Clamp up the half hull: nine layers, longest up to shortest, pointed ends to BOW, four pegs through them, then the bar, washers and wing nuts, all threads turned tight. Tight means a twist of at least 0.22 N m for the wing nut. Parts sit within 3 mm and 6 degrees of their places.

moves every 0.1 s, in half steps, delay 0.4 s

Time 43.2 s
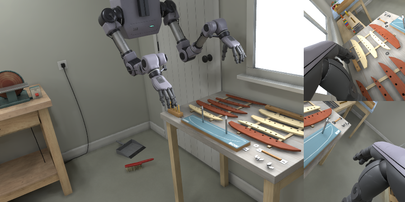C521 R506618550500600500550500414096t515488623i526605624m505606625r484606622l460602603e464591642 L605593620500600500449500586096t515512623i526395624m505394625r484394622l460398603e552591691

hold
R497502500
R482514499500504500500
R455534498501510502500
R423556497501518502500
R393572498501524502500
R366584502501526504500
R338590508499530506500
R322586517498530504500
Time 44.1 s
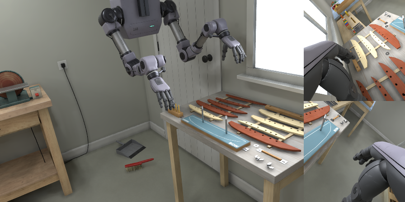C521 R500623550500600500546501411096t515488623i526605624m505606625r484606622l460602603e457594643 L606593620500600500449500586096t515512623i526395624m505394625r484394622l460398603e552591691

R312576524495528504500
R304562530494526505500
R311544535495524504500
R323528538496518501500
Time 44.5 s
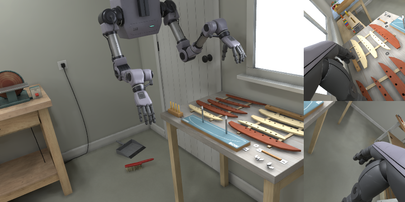C521 R471640550497600501528502404096t515488623i526605624m505606625r484606622l460602603e431599649 L605593620500600500449500586096t515512623i526395624m505394625r484394622l460398603e552591691

R345512539496512501500
R369500538497508500500
R391494536500506497500
R415490532502504496500
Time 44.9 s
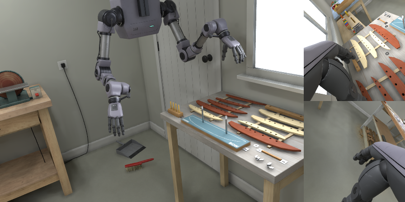C521 R431652556495600498510499401096t515488623i526605624m505606625r484606622l460602603e395593657 L605593620500600500449500586096t515512623i526395624m505394625r484394622l460398603e552591691

R434488527505502496500
R455490523505500496500
R468492518505500496500
R480496513505500496500
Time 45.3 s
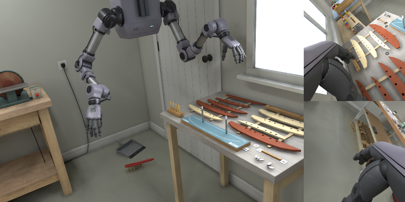C521 R405652564496600497505497400096t515488623i526605624m505606625r484606622l460602603e370576660 L605593620500600500449500586096t515512623i526395624m505394625r484394622l460398603e552591691

R492496506
R498498501
hold
hold
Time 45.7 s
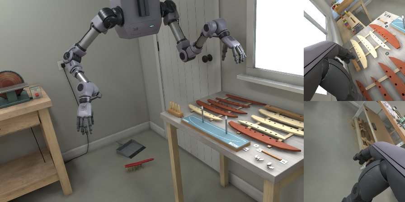C521 R396650568499600500504500400096t515488623i526605624m505606625r484606622l460602603e361565658 L605593620500600500449500586096t515512623i526395624m505394625r484394622l460398603e552591691

L504498528
L506498559
L514496591
L515496606
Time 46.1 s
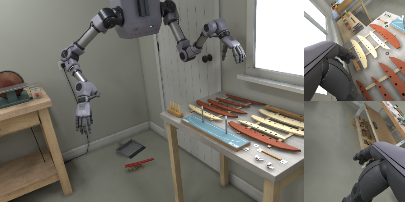C521 R395650569500600501505501400096t515488623i526605624m505606625r484606622l460602603e360564658 L605593620500600500449500586096t515512623i526395624m505394625r484394622l460398603e552591691

L516494610
L515494606500500500500
L511494588
L508496571
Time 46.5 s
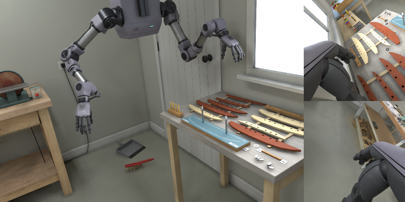C521 R395649569500600501505501400096t515488623i526605624m505606625r484606622l460602603e360564658 L607592634500600500449500586096t515512623i526395624m505394625r484394622l460398603e561593711

R510506510 L504496505500500500500
hold
L500498503
hold
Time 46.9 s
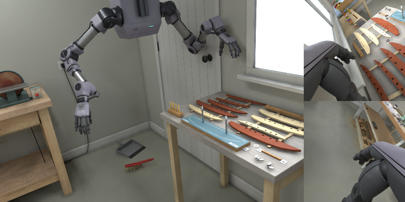C521 R394649568500600501504501400096t515488623i526605624m505606625r484606622l460602603e360564658 L608591648501600500449501586096t515512623i526395624m505394625r484394622l460398603e572587733

hold
hold
B500499501
B501499502
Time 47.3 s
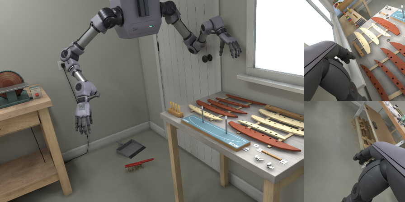C521 R395649569500600501505501400096t515488623i526605624m505606625r484606622l460602603e360565658 L608591648500600499449501586096t515512623i526395624m505394625r484394622l460398603e572587734

B502498504
B502497506
B502496508
R500500500 B503495509
B504494510
